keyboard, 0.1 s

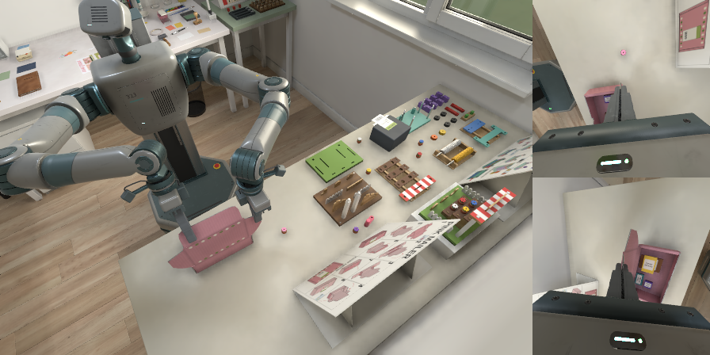R -258 723 343, 20 90 -38, -44 43 79, 2. L -77 779 431, 0 100 -1, 48 -1 -88, 2. Base. Camera 941, -5 80 60, 100 6 0

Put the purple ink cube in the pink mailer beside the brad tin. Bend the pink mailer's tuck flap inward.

R> w1 k2 l1 x1 L> x2
